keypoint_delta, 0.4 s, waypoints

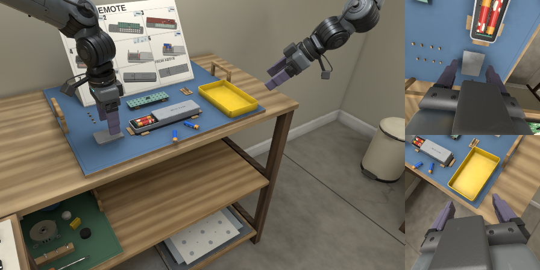R 231 404 851, -65 74 16, 24 1 97, 90. L -238 472 678, 0 100 0, 56 0 -83, 68. Base. Camera 530, 2 60 80, 100 -4 0

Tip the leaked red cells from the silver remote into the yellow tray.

R501500500500500500500500500 L629478580501501495496501503 B500500500
